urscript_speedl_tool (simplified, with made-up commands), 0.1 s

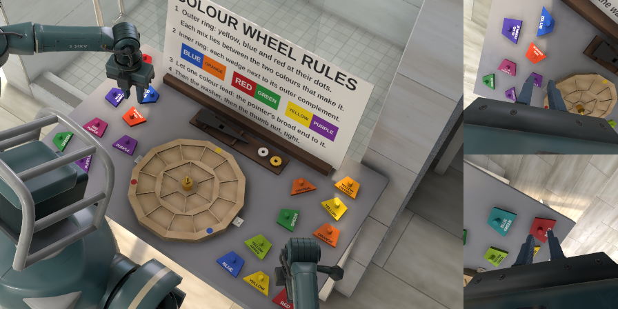R 186 1349 517, 0 100 -1, 11 -1 -99, 27. L -210 1255 1010, 0 100 0, 95 0 -32, 27. Base. Camera 1401, 3 83 55, 100 -4 0

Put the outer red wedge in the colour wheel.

right: speedl(in_tool([0.000, 0.000, 0.000, 0.00, 0.00, 0.00]), a=5)
right: rq_move(193)
left: speedl(in_tool([0.054, -0.072, 0.211, -0.01, -0.02, -0.17]), a=5)
left: rq_move(191)
set_base([0.000, 0.000, 0.00])
